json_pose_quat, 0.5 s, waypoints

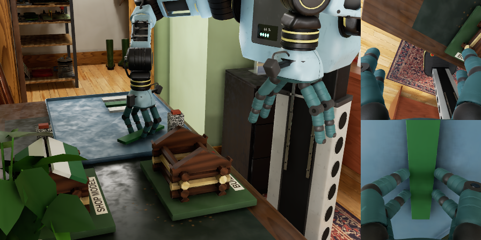R 340 -322 26, 0 0 -100, -10 99 0, 33, tips 19 -23 131, 19 26 131, -19 25 131, -19 -24 131. L 508 263 254, 0 0 -100, 0 -100 0, 112, tips 19 66 131, 19 -66 131, -19 -66 131, -19 66 131. Base. Camera 1165 617 527, -68 -64 -35, -69 72 1
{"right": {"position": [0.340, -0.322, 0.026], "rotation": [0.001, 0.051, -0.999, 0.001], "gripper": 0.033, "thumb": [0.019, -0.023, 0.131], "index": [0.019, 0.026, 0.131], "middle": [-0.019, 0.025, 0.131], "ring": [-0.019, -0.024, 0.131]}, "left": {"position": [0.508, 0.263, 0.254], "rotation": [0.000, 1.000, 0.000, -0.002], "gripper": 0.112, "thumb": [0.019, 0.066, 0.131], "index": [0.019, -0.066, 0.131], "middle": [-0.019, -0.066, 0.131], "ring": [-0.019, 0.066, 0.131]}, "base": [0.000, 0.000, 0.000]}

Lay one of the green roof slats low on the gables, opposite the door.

{"right": {"position": [0.451, -0.213, 0.118], "rotation": [0.091, 0.279, -0.952, -0.083], "gripper": 0.018, "thumb": [0.019, -0.021, 0.130], "index": [0.019, 0.024, 0.130], "middle": [-0.019, 0.019, 0.130], "ring": [-0.019, -0.019, 0.129]}}
